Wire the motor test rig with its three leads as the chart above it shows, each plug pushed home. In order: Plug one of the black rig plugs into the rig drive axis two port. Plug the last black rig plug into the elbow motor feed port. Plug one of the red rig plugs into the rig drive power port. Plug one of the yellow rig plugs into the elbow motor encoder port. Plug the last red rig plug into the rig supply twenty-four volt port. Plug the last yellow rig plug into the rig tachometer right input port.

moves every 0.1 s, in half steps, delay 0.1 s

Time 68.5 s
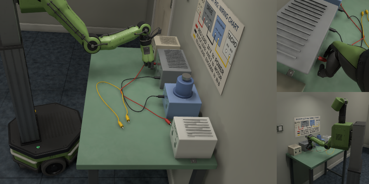C536 R536698591524585547507547412017t517525606i517569608m506544574r490540566e453662570

hold
hold
hold
Rt501505500i501495500
hold
Ri500495500
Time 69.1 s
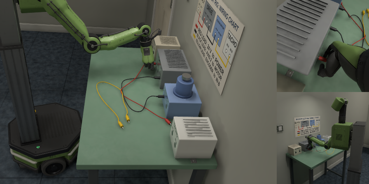C536 R536699591524585548507547412013t517527606i518567608m506544574r490540566e453662570

Rt500502500i500495500
Ri500495500
Rt500502500i501495500
R500500500t500503500i500501500
Rt500504500i500501500
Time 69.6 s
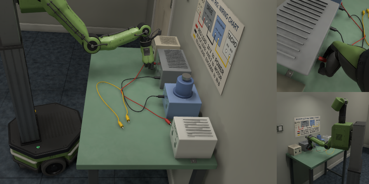C536 R536699591524585548507547412006t518531606i518560608m506543574r490540566e453662570

Rt500504500
Rt500503500
Rt500503500
Rt500501499i500497499
Rt501507495i502490495m500500498r500501498
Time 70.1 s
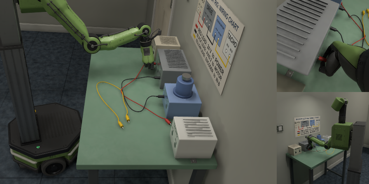C536 R536699591524585548507547412002t517535607i518562608m506544574r490540566e453662570

Rt502513491i503485491m500500497r500500497
Rt502515491i503485491m500500497r500500497
Rt502515492i503485492m500500497r500500497
Rm500500497r500500497
R501498501i503485492m500500497r500500497
